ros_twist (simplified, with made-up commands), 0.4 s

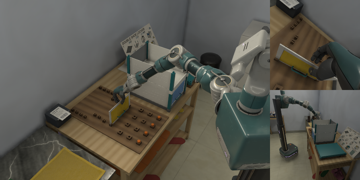R 479 -634 922, 0 0 -100, 78 -62 0, 18, tips 15 31 124, 23 65 125, 6 64 125, -10 40 66, -21 38 59. Base. Camera 458 558 2010, -5 -77 -64, -100 6 0

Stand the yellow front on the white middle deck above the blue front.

twist: {linear: {x: 0.001, y: 0.000, z: -0.003}, angular: {x: 0.00, y: 0.00, z: 0.00}}
gripper: {position: 0.007}
thumb: {thumb_x: 0.000, thumb_y: 0.014, thumb_z: 0.000}
index: {index_x: 0.000, index_y: -0.012, index_z: 0.000}
middle: {middle_x: 0.000, middle_y: -0.013, middle_z: 0.000}
ring: {ring_x: 0.000, ring_y: 0.000, ring_z: 0.000}
little: {little_x: 0.000, little_y: 0.000, little_z: 0.000}
cmd_vel: {linear: {x: 0.000, y: 0.000}, angular: {z: 0.000}}
